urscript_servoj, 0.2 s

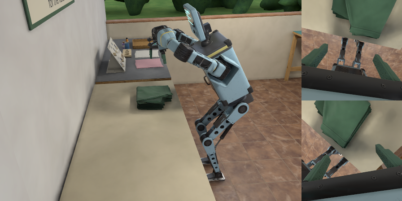R joints 138 57 -86 108 118 -82 5, 475 -209 1078, 7 42 -90, 77 -60 -22, 110. L joints 150 20 -90 87 127 -105 73, 441 68 1146, -15 1 -99, 1 -100 -1, 110. Torso joints 380. Base. Camera 619 1917 1764, -3 -89 -46, -100 5 -3
servoj([2.4059, 0.9988, -1.5089, 1.8888, 2.0534, -1.4397, 0.0873]) # right
rq_move(1) # right
servoj([2.6120, 0.3532, -1.5666, 1.5269, 2.2125, -1.8255, 1.2676]) # left
rq_move(0) # left
set_torso([0.380])
set_base([0.000, 0.000, 0.0000])

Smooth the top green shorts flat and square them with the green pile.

servoj([2.4830, 0.9331, -1.5129, 1.8548, 2.0744, -1.5615, 0.2510]) # right
